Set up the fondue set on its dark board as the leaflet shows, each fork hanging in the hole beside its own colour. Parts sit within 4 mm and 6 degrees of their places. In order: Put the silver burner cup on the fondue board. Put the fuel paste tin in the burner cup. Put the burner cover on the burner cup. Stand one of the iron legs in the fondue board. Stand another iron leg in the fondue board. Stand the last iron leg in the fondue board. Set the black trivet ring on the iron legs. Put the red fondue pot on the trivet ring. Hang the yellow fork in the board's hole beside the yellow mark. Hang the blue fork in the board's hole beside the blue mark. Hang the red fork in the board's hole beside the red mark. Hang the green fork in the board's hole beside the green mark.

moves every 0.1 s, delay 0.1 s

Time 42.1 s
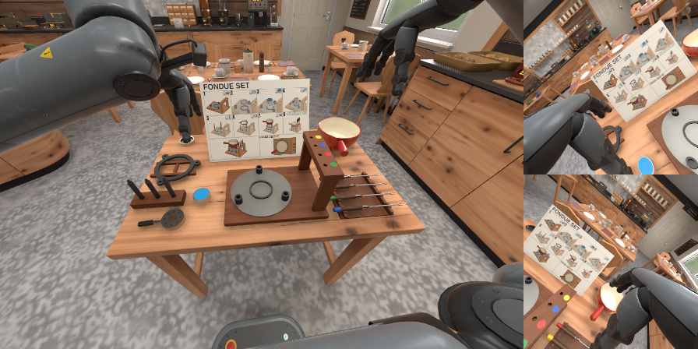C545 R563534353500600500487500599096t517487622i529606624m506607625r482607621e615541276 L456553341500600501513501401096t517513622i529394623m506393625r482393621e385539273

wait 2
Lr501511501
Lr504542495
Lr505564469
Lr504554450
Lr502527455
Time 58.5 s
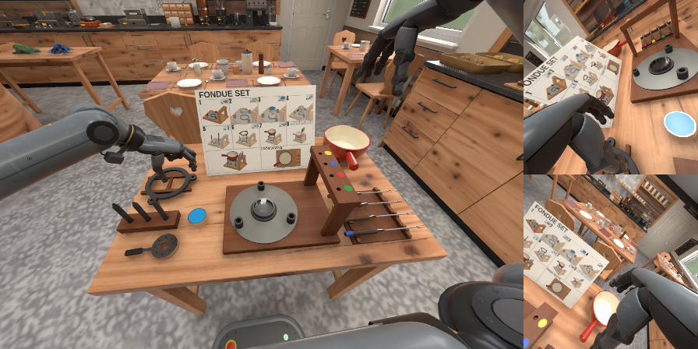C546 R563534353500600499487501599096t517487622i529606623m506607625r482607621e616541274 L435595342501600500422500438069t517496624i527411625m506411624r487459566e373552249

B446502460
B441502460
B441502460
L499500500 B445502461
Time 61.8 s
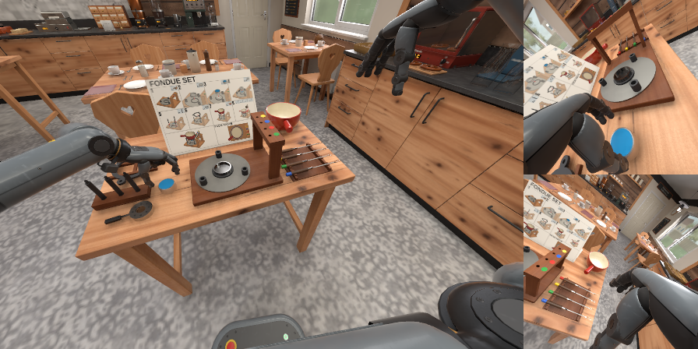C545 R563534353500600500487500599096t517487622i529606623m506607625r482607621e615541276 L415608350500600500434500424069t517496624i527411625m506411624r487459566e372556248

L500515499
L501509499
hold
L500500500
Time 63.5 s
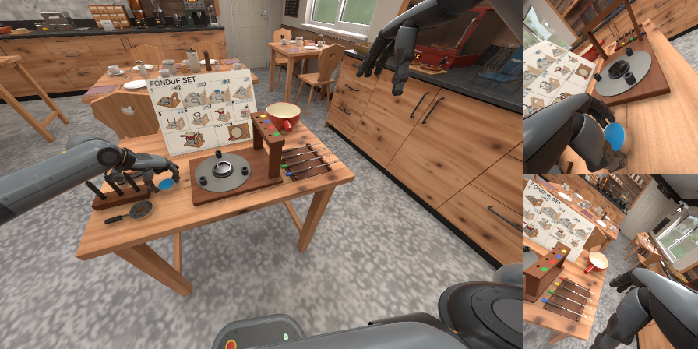C545 R563534353500600500487500599096t517487622i529606623m506607625r482607621e615541276 L415614350500600500434500424053t517490624i526422625m506420625r487459566e372559247

Lt500491499i500502499m500504499r500500499
Lt501485499i500504499m500506499r500500497
Lt501486499i500506499m500506499
Lt501486499i499509499m500508499r500500497
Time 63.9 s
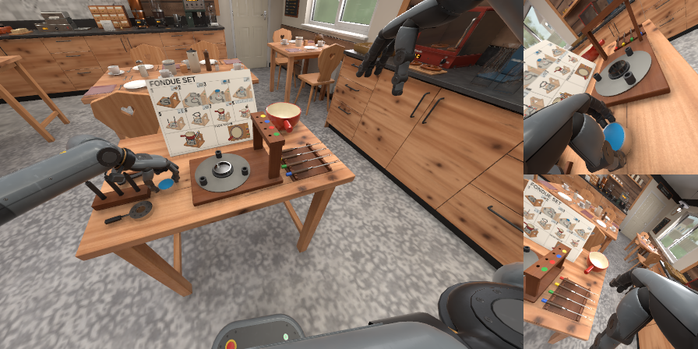C545 R563534353500600500487500599096t517487622i529606623m506607625r482607621e615541276 L414615350500600500434500424050t517488623i526422625m506421624r487459565e372559247

Lr500500497
hold
Lr500500497
hold
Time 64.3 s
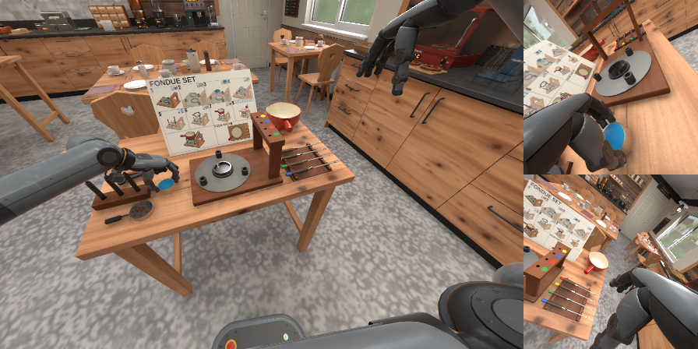C545 R563534353500600500487500599096t517487622i529606623m506607625r482607621e615541276 L414615350500600500434500424049t517488624i526423625m506422625r487459561e372559247

L500498500r500500497
L500489500
L502479501
L512471504500504500500r500499498
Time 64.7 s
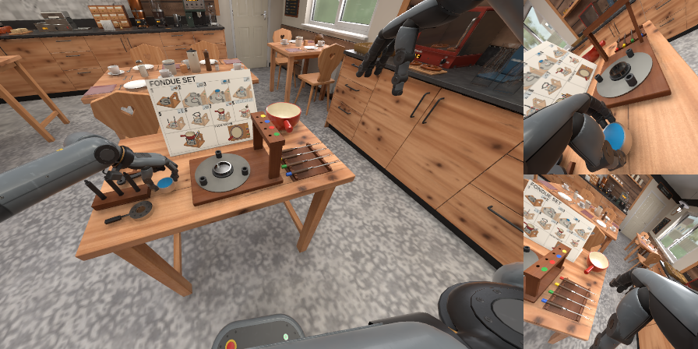C545 R563534353500600500487500599096t517487622i529606623m506607625r482607621e616541276 L415611350500600500435500424049t517488624i526423625m506423625r487459558e372558247

L523468509500508500500e505494518
L534475513500511500500e509500527
L541483516500513500500r500498499
L545491516500514500500
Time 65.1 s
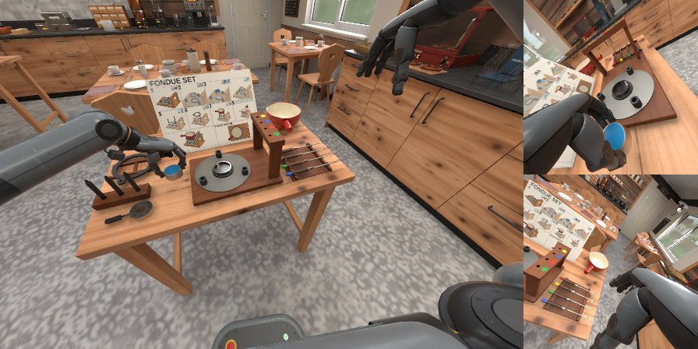C545 R563534353500600500487500599096t517487622i529606623m506607625r482607621e615541276 L426600354500600500425500434049t517488624i526423625m506423625r487458557e374556254

L546495516500514500500
L546497516501514500500
L546497517501515500500
L543500516500514500500
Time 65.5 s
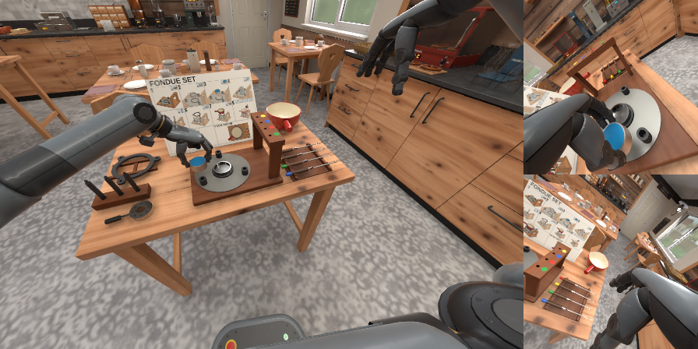C545 R563534353500600500487500599096t517487622i529606623m506607625r482607621e615541276 L446598361500600500413500452049t517488624i526423625m506423625r486457556e383561271

L539502514500512500500
L527505510501508500500
L515508505501505499500
L506506502
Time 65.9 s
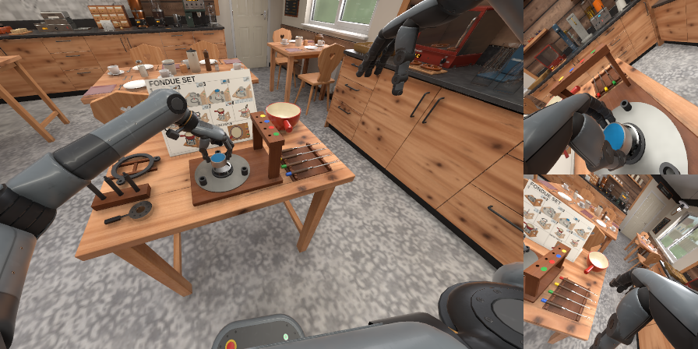C545 R563534353500600500487500599096t517487622i529606623m506607625r482607621e615541276 L461599367499600500406499466049t517488624i526423625m506423625r486457556e395564283

L501502500e500497501
R499500500
R500500500
hold
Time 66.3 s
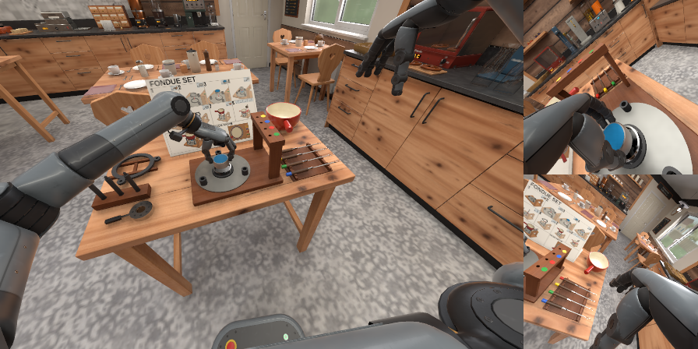C545 R563534353500600500487500599096t517487622i529606623m506607625r482607621e615541276 L462601367500600500406500467049t517488624i526423625m506423625r486457556e396564284

hold
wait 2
L501502499500500501500
L502505498
L502506498
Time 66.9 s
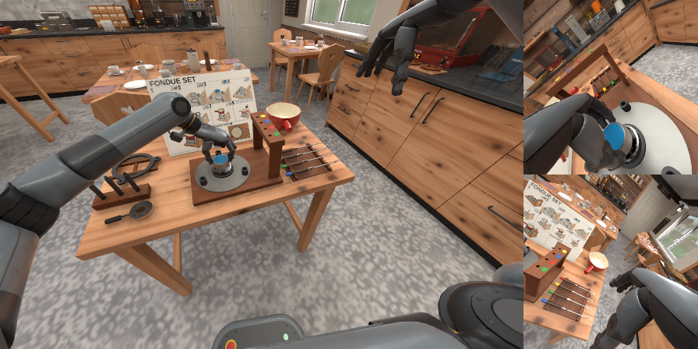C545 R563534353500600500487500599096t517487622i529606623m506607625r482607621e615541276 L462601367500600500406500467049t517488624i526423625m506423625r486457556e396564284

L501506499501500500500
L500506500
L499507500
L500509499
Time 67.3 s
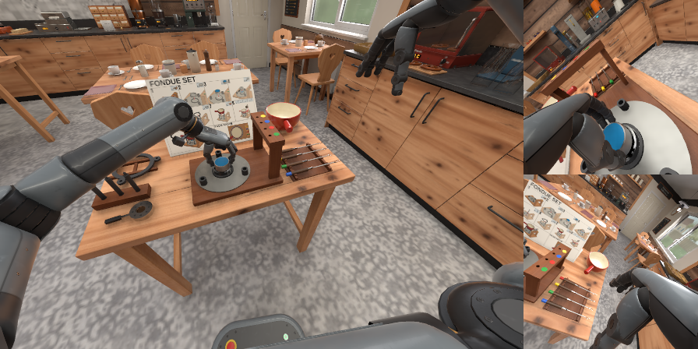C545 R563534353500600500487500599096t517487622i529606623m506607625r482607621e615541276 L462604367500600501406500467049t517488624i526423625m506423625r486457556e395565284

L500510500
L500508501
Li500506499m500505498
hold
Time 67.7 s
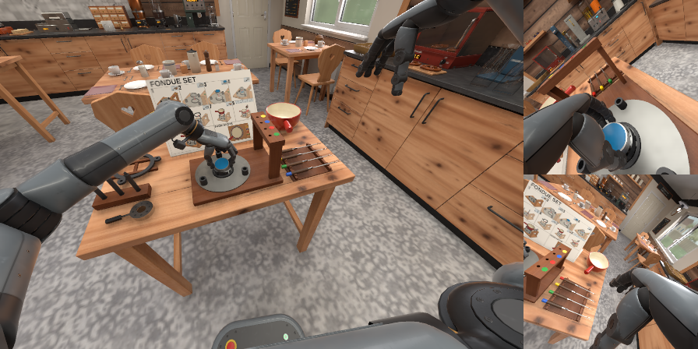C545 R563534353500600500487500599096t517487622i529606623m506607625r482607621e615541276 L463606366500600501406500467049t517490624i526424625m506424624r486457556e395566284

L499504502
hold
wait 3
Lt500488499i500504500m500503500
Lt500496500i500501500m500501500
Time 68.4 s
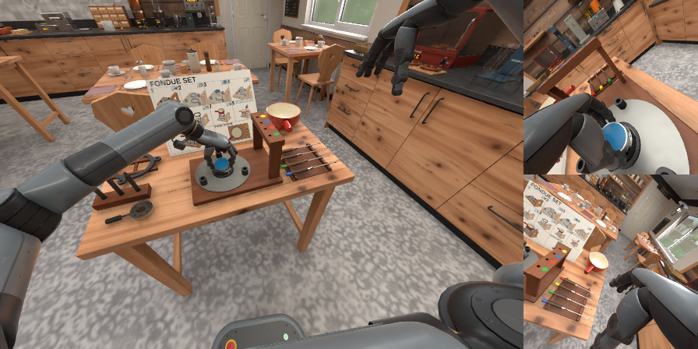C545 R563534353500600500487500599096t517487622i529606623m506607625r482607621e615541276 L462606366500600501405500467049t517490624i526424624m506424623r486457556e395566283

Lt500501500i500499500m500499500
Lt500501500i500499500m500499500
Lt500502500i500498500m500498500
Lt500502500i500498500m500497500
Lt500504500i500496500m500496500
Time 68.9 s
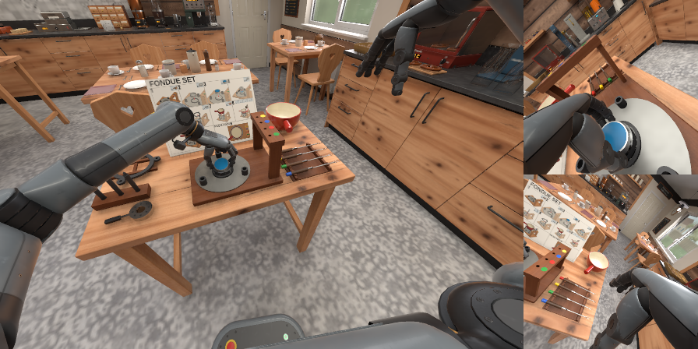C545 R563534353500600500487500599096t517487622i529606623m506607625r482607621e615541276 L462607366500600501406500467053t517492624i526422625m506422624r486457556e395566283

L500500499t500503500
Lt499500500i500495500m500496500r500502504
Lt500497500m500497501r500503506
Li500497500m500497501r500502507
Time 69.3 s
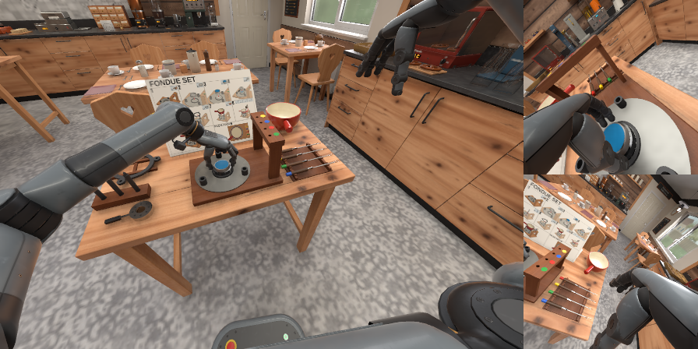C545 R563534353500600500487500599096t517487622i529606623m506607625r482607621e615541276 L462607366500600501406500467060t517495624i527418625m506418624r486457557e395566283

Lt500498500r500501506
Lr500500505
hold
Lr500500502
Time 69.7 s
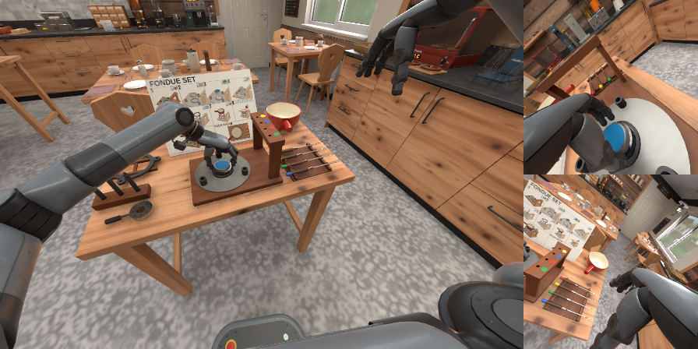C545 R563534353500600500487500599096t517487622i529606623m506607625r482607621e615541276 L462607366500600501406500467060t517492624i527415625m506415625r487460565e395566283

L500498500
L500487500
L497477498500501500500t500502500i500497500m500497500
L484478489500506500500t500508500i501491500m500491500
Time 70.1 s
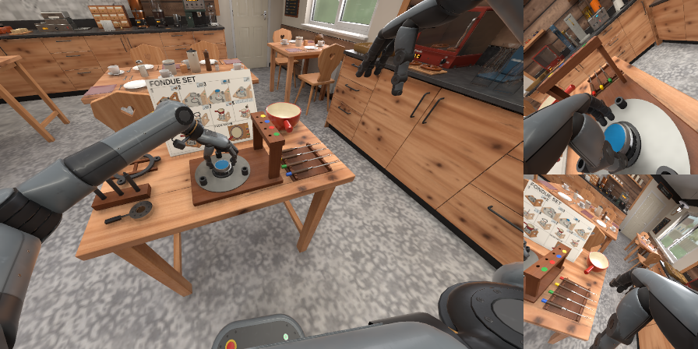C545 R563534353500600500487500599096t517487622i529606623m506607625r482607621e615541276 L462605366500600501406500467060t517492624i527415625m506415625r487460566e395565283

L468486478500511500500m500491500
L459495471499514500500
L455502468499515500500
L455506468499515500500e479498474
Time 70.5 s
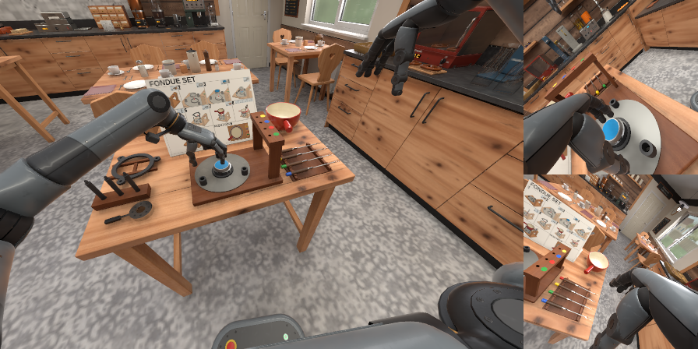C545 R563534353500600500486500599096t517487622i529606623m506607625r482607621e615541276 L450598358499600501402500481076t517499624i528407625m506407625r487460567e388563277

L455507469499515500500e481496474
L455507469499516500500e483495474
L455508468499516500500e485494475
L455508469499515500500
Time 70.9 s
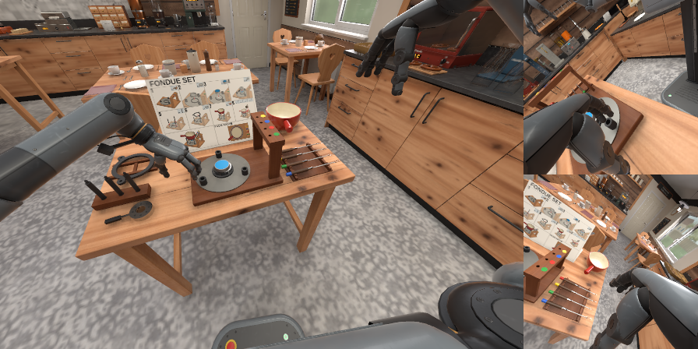C545 R563534353500600500486500599096t517487622i529606623m506607625r482607621e615541276 L431601345500600501400500504077t517500624i528407625m506406625r487460567e380562265

L456509469499515500500
L458510470499515500500
L461511472499514500500
L471512480499510500500
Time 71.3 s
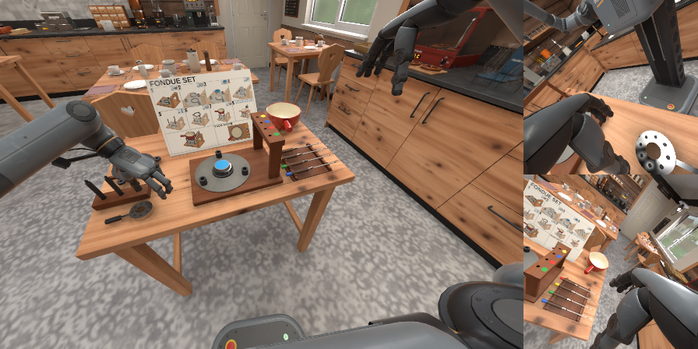C545 R563534353500600500486500599096t517487622i529606623m506607625r482607621e615541276 L412604331500600501403500526077t517500624i528407625m506406625r487460567e374560254

L483513488499506500500
L493509495
R501500500 L498503498
hold
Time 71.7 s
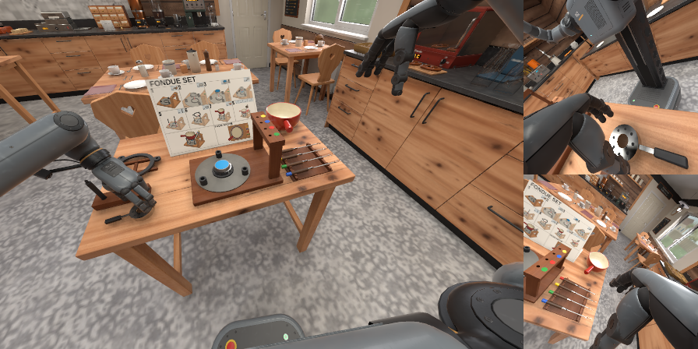C545 R563534353500600500487500599096t517487622i529606623m506607625r482607621e615541276 L403609325501600500407500536077t517500624i528407625m506406625r487460567e373560250

hold
hold
hold
L500509500
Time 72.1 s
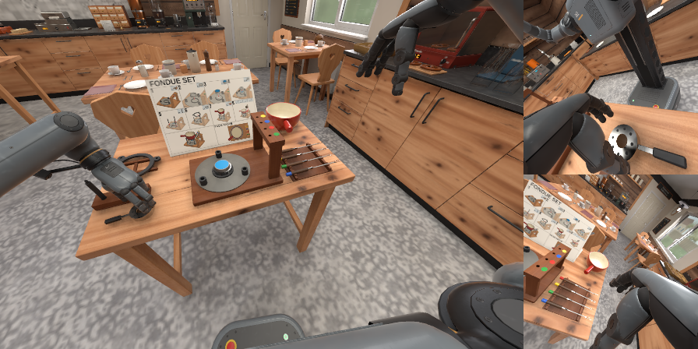C545 R563534353500600500487500599096t517487622i529606623m506607625r482607621e615541276 L403609325500600500407500536077t517500624i528407625m506406625r487460567e373560250

L500518500
L500520499
L500517499
L500510499
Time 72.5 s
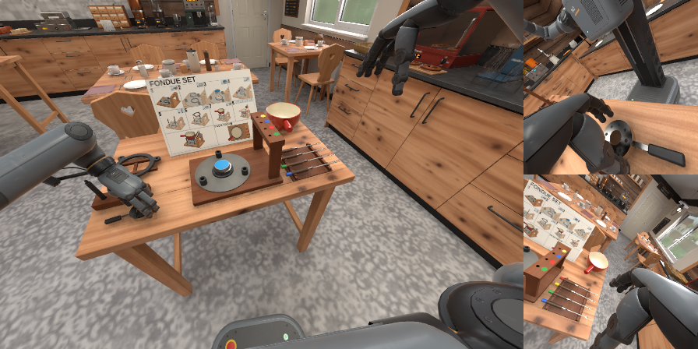C545 R563534353500600500487500599096t517487622i529606623m506607625r482607621e615541276 L403616325500600500407500536077t517500624i528407625m506406625r487460567e373562250

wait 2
Lt500498500i500503500m500503500
Lt500495500i500505500m500505500
Lm500505500
Lt500495500i500505500m500505500
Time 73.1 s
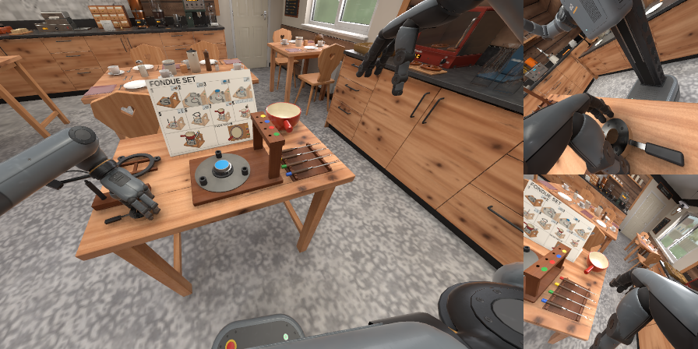C545 R563534353500600500487500599096t517487622i529606623m506607625r482607621e615541276 L403618325500600500407500536073t517499624i528409625m506408625r487460567e373563250

Lt500496500i499505500m500505500
Lt500496500i500505500m500505500
Lt500496500i500505500m500505500
Lt500501500i500501500m500505500
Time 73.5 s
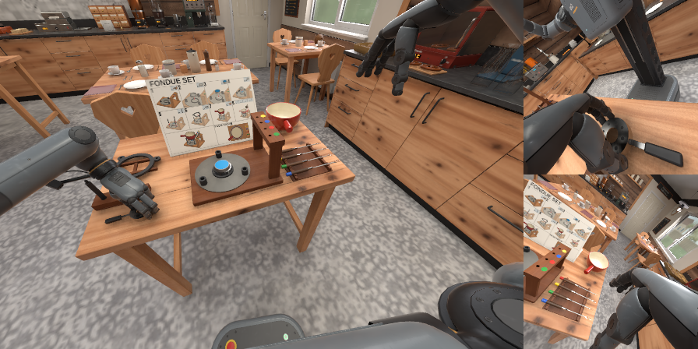C545 R563534353500600500487500599096t517487622i529606623m506607625r482607621e615541276 L403618325500600500407500536062t517494624i527415625m506415625r487460567e373563250

Lt500498500i500501500m500501500
Lt500492500i500503500m500502500r500500498
Lt500485500i500506500m500504499r500500497
Lm500505499
Lt501486499i499508500m500507499r500500497
Lr500500497
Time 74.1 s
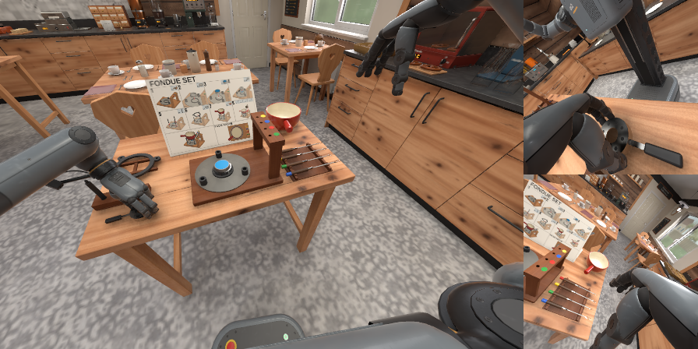C545 R563534353500600500487500599096t517487622i529606623m506607625r482607621e615541276 L403618325500600500407500536059t516492624i527416625m506416625r487460564e373563250

hold
Lr500500497
hold
L500498500
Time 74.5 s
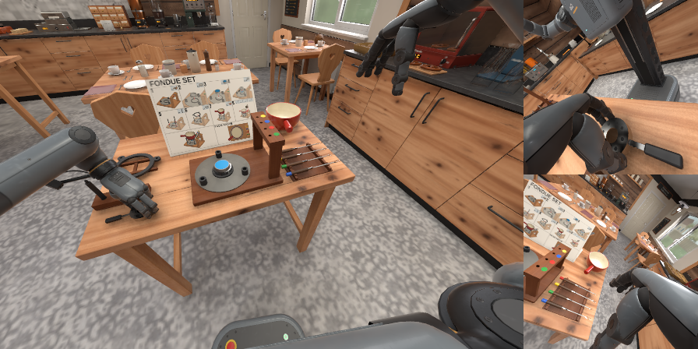C545 R563534353500600500487500599096t517487622i529606623m506607625r482607621e615541276 L403618325500600500407500536059t516492624i527417625m506416625r487459560e373563250

L500487501r500499497
L503476502500498500500e499489501
L511470508500492500500e499486501
L519470513500486501500
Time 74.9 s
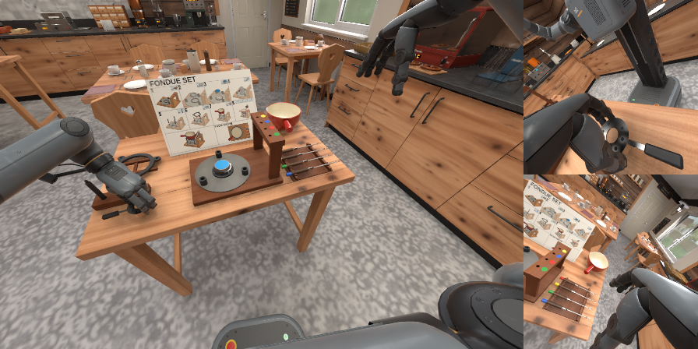C545 R563534353500600500487500599096t517487622i529606623m506607625r482607621e616541276 L404611326500600500406500533059t516492624i527417625m506416625r487459557e373561250

L524477517500483500500r500499499
L526485519500481500500
L526491519500481500500
L526494518500481500500
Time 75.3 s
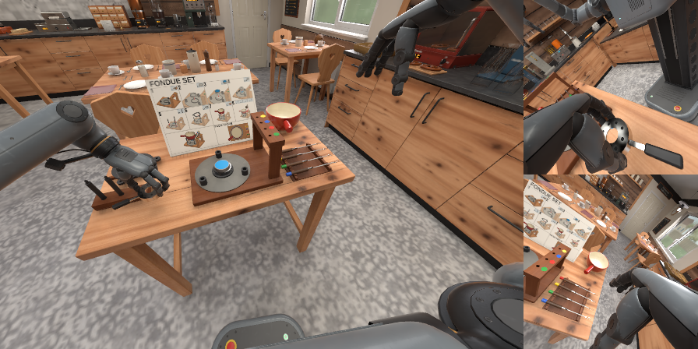C545 R563534353500600500487500599096t517487622i529606623m506607625r482607621e615541276 L415602333500600500400500507059t516492624i527417625m506416625r486458556e374558252

L526496518500481500500
L526497518500481500500
L526497518501481500500
L526497518501481500500
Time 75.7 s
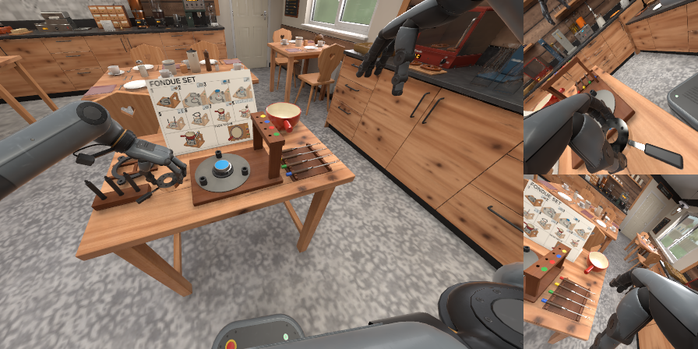C545 R563534353500600500487500599096t517487622i529606623m506607625r482607621e615541276 L426600341500600499402499478059t516492624i527417625m506416625r486458556e375559255

L526497518501481500500
L527497518501481500500t502486500e504497510
L526498518500481500500
L526497518500481500500
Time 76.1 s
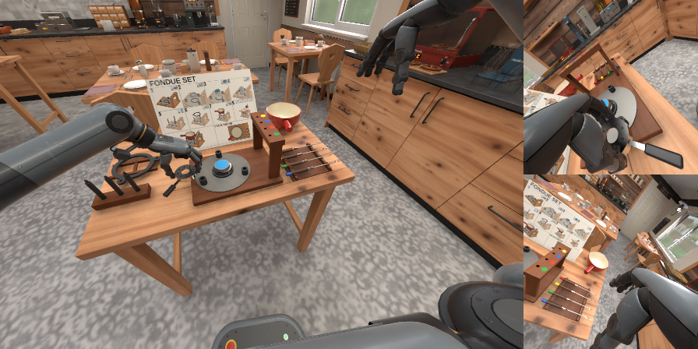C545 R563533353500600500487500599096t517487622i529606623m506607625r482607621e615541276 L438598349500600500413500451059t517492624i527417625m506416625r486458556e377558260

L526497518501481500500
L526498518501482500500
L526498518501481500500
L526499518500481500500
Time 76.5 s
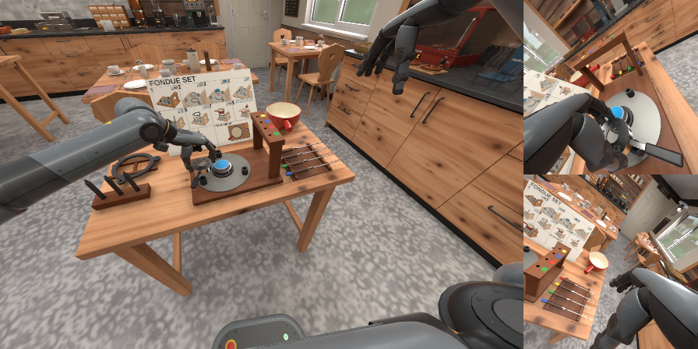C545 R563533353500600500487500599096t517487622i529606623m506607625r482607621e615541276 L449597358500600500430500428059t517492624i527416625m506416625r486458556e380559267

L525500518500482500500
L523502516501483501500
L517505511501487501500
L510507507500492500500
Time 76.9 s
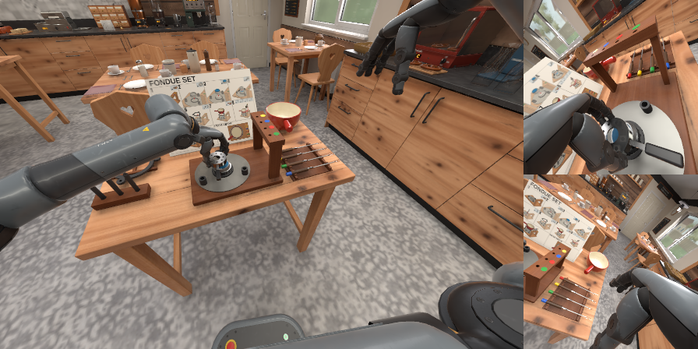C545 R563533353500600500487500599096t517487622i529606623m506607625r482607621e615541276 L460598365500600500452500412059t517492624i527416625m506416625r486458556e387561276

L504506503
L501502501
L500500500501500500500
hold
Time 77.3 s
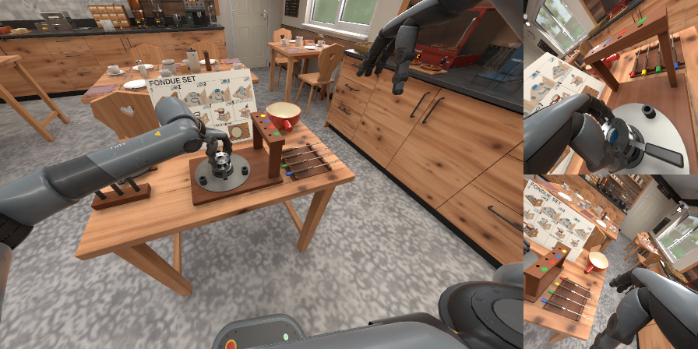C545 R563533353500600500487500599096t517487622i529606623m506607625r482607621e615541276 L462599366500600500456500410059t517492624i527416625m506416625r486458556e390563278

L500500499500500500500
hold
hold
L499503500500498499500
L498506499501497499500
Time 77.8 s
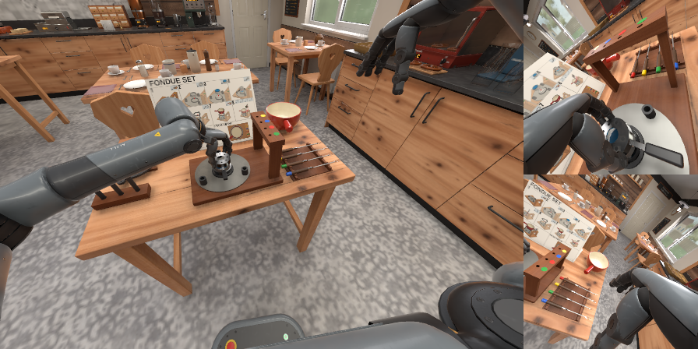C545 R563533353500600500487500599096t517487622i529606623m506607625r482607621e615541276 L462600366500600500456500410059t517492624i527416625m506416625r486458556e390563278

L498507499
L499505500
L500506500
L500508500
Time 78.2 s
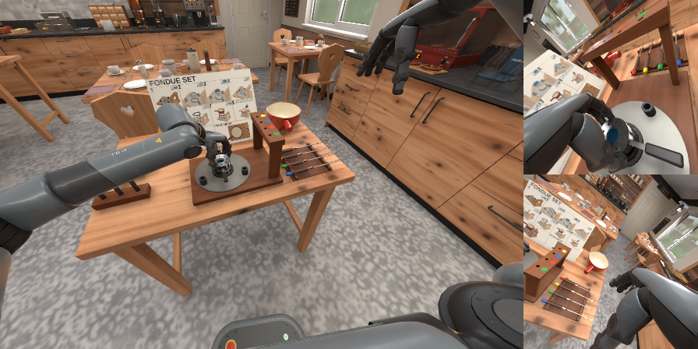C545 R563533353500600500487500599096t517487622i529606623m506607625r482607621e615541276 L461602366501600501459501409059t517492624i527416625m506416625r486458556e389564277

L500508500
L500507500
hold
hold
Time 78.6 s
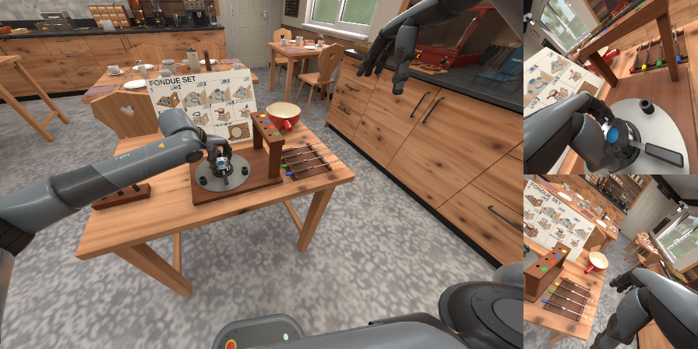C545 R563533353500600500487500599096t517487622i529606623m506607625r482607621e615541276 L461606366501600501459501409059t517492624i527416625m506416625r486458556e389566277

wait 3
Lt500493500i500504500m500503500
L500501500t499500500i500501500m500501500
Lt500501500i500499500m500499500
Lt500501500i500498500m500498500
Lt501501500i500497500m500497500
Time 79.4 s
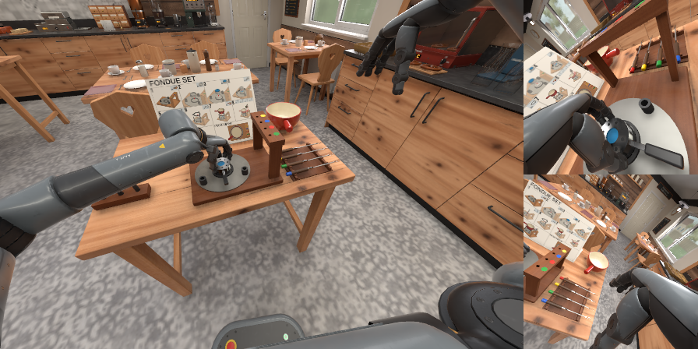C545 R563533353500600500487500599096t517487622i529606623m506607625r482607621e615541276 L461606366501600501459501409061t517494624i527416625m506416625r486458556e389566277

Lt500502500i500497500m500497500
Lt500503500
Lt500501500i500497500m500497500r500501504
Lr500502506
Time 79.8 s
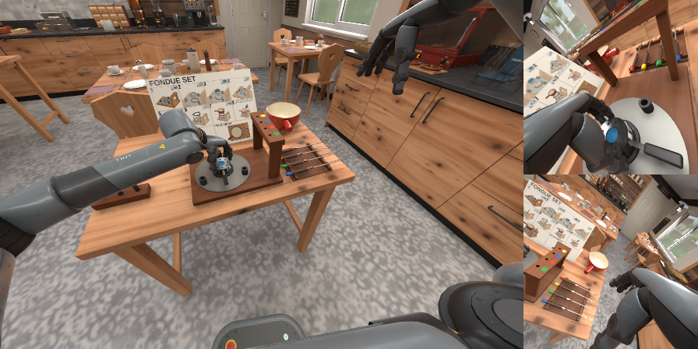C545 R563533353500600500487500599096t517487622i529606623m506607625r482607621e615541276 L461606366501600501459501409067t517496624i527413625m506412625r486458556e389566277

Lr500502508
hold
Lr500500504
Lr500500503
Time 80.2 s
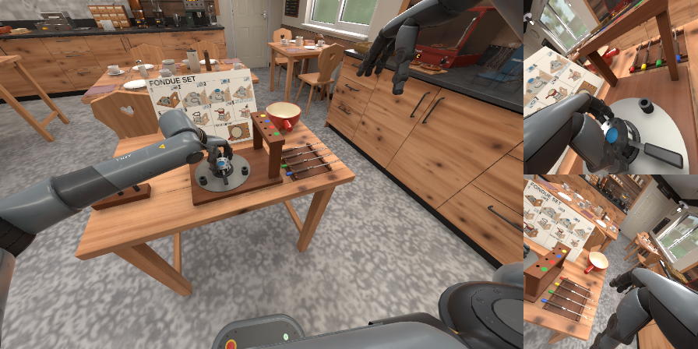C545 R563533353500600500487500599096t517487622i529606623m506607625r482607621e615541276 L461606366501600501459501409069t517496624i527411625m506411625r487460564e389566277

L500493500
L499481500
L490473496t500496500i500504500m500506500
L474472490t500490500i499510500m500511500e483482483
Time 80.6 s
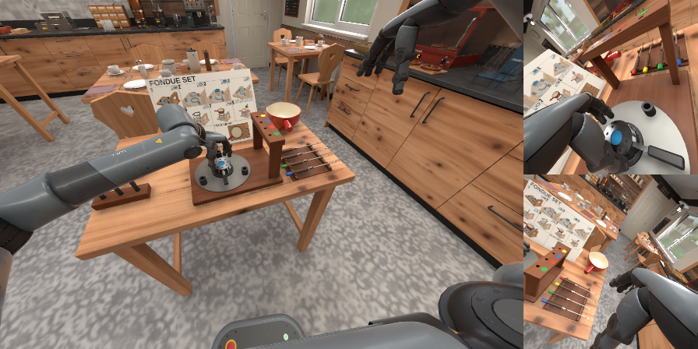C545 R563533353500600500487500599096t517487622i529606623m506607625r482607621e615541276 L461601366501600501458502409069t517496624i527411625m506411625r487460567e389565277

L459477486t500489500i499511500m500512500e477481473
L452484483t500490500i499511500m500512500e476483467
L449488482499501500500t500491500i499512500m500512500e477484463
L450490483t500491500i499507500m500506500e481483465
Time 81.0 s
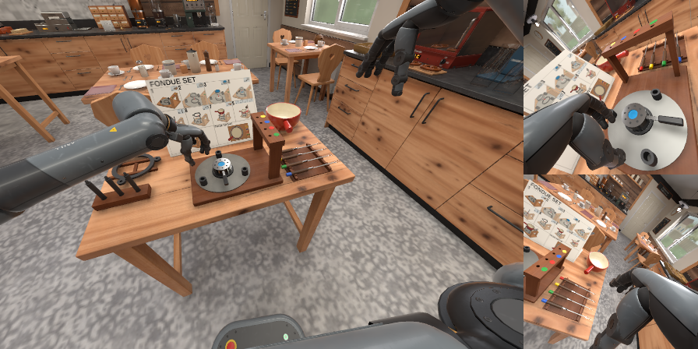C545 R563534353500600500486500599096t517487622i529606623m506607625r482607621e616541276 L443592360501600501458502409044t517484624i526423625m506425625r487460567e380558266

L450490483t500491500i499506500m500505500e484482463
L449490482t500499499i500503499m500503499e488480465
L449491482499501501500t500495499i499506499m500506499r500500498
L449491482t499500500i500501500m500501500r500499500
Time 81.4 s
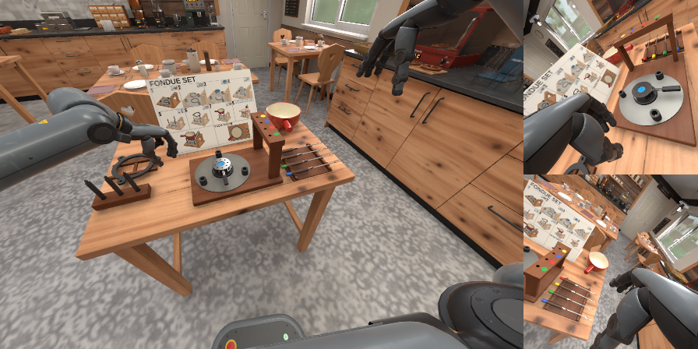C545 R563534353500600500486500599096t517487622i529606623m506607625r482607621e615541276 L420588352501600501457501410029t517477624i526431625m506431624r487460567e373550250

L450492483t500495500i500502500m500501500r500500499
L453494484t500500501i500499500m500498500r500500501
L460499486t500499500m500499500
L474505490
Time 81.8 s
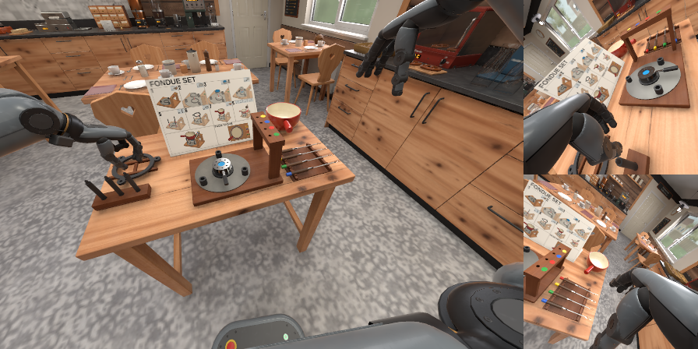C545 R563534353500600500486500599096t517487622i529606623m506607625r482607621e615541276 L399585344500600501457501410025t517474624i525433624m506433624r487460566e371541236

L486506495
L495503498
L499501500
hold
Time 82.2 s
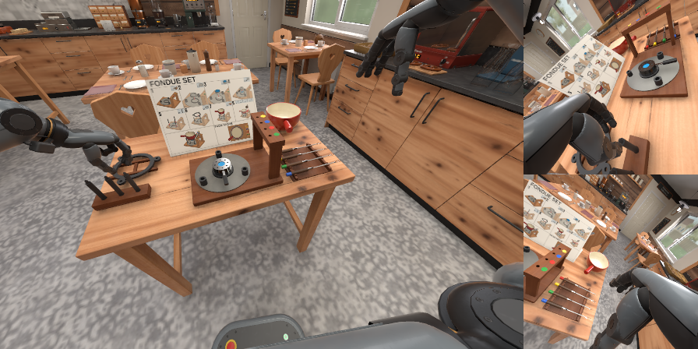C545 R563534353500600500487500599096t517487622i529606623m506607625r482607621e615541276 L393587342500600500457500410026t517474624i525432624m506432624r487460567e371539232

hold
L500500500500501500500
hold
hold
L500509499
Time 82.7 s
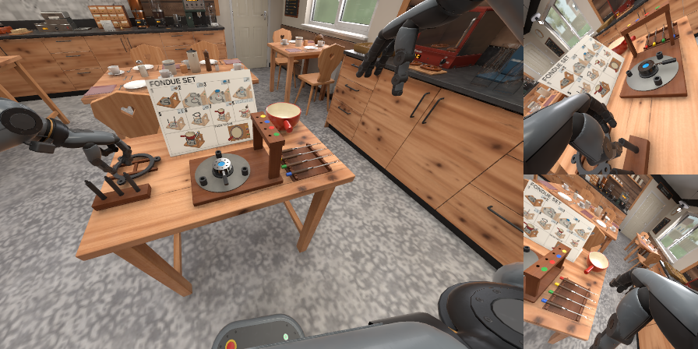C545 R563534353500600500487500599096t517487622i529606623m506607625r482607621e615541276 L393587342500600500456500410026t517474624i525432624m506432624r487460567e371539233

L500518499
L500523500
L500523500
L500521499
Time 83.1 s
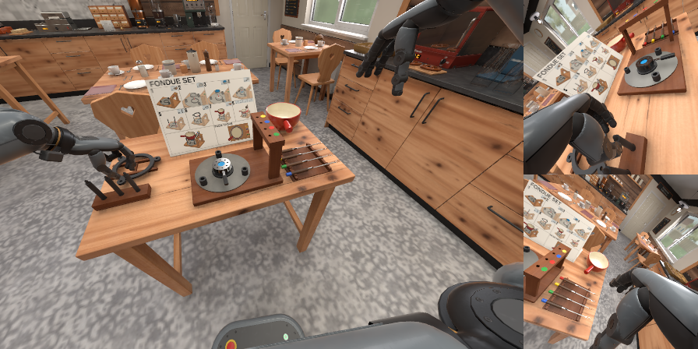C545 R563534353500600500487500599096t517487622i529606623m506607625r482607621e615541276 L393593342500600500456500410026t517474624i525432624m506432624r487460567e371541233

L500517499
L500509499
hold
L500500500
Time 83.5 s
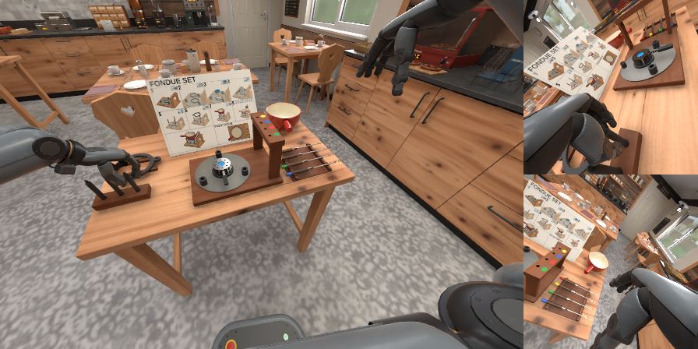C545 R563534353500600500487500599096t517487622i529606623m506607625r482607621e616541276 L393601342500600500456500410026t517474624i525432624m506432624r487460567e371542233

Lt500497500i500502500m500502500
Lt500495500i500504500m500505500
hold
Lt500495500i500504500m500505500
Lt500496500i500504500m500505500
